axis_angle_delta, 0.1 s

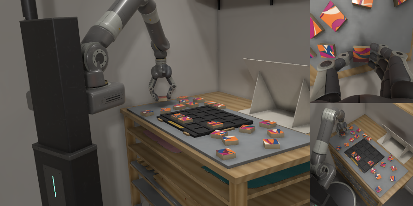R 650 122 70, -1 2 -100, -68 74 2, 46, tips 0 -35 176, 30 33 178, 0 34 178, -30 33 178. Base. Camera -777 -997 482, 75 62 -24, 62 -78 -6

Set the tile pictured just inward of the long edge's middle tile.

position: -2.5 -4.9 1.5; rotation: 0.00 0.00 -1.00 10.5; gripper: 3.1; thumb: 0.0 0.5 -0.1; index: 0.0 -0.2 0.0; middle: 0.0 -0.5 -0.1; ring: 0.0 -0.2 -0.1
base: 0.0 0.0 0.0
